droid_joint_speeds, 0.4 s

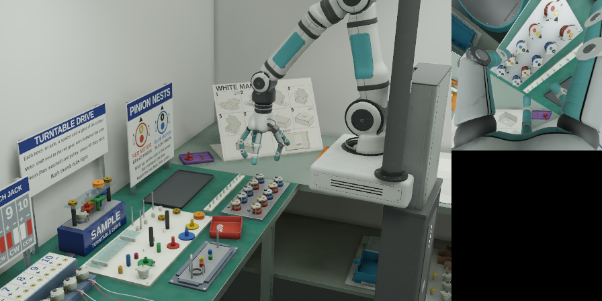R joints 2 4 137 0 39 4, 410 -11 167, 0 0 -100, 99 -12 0, 96, tips 0 -55 147, 113 -37 129, 33 45 147, -33 45 147, -112 -36 130. Torso joints 671. Camera -348 1736 885, 43 -83 -35, -89 -46 0

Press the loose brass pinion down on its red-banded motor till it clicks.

[0.38, -0.32, 0.00, 0.00, 0.31, -1.71, 0.38, 0.000, 0.000, 0.000, 0.000, 0.000, 0.000, 0.000, 0.000, 0.000, 0.000, 0.000, 0.000, 0.000, 0.001, -0.002, 0.000]
